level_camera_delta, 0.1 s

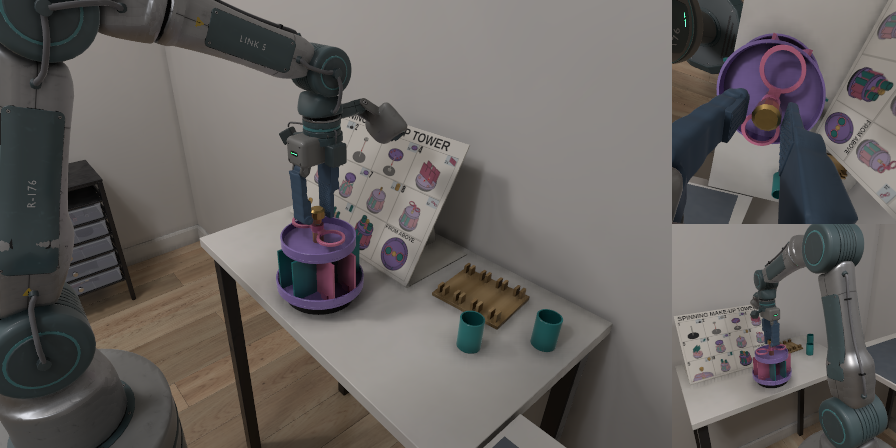R -29 394 752, 0 100 0, 75 1 66, 37. Base. Camera 1370, -1 49 87, 100 2 0

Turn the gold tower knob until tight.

R494499505501446500500 B500500500
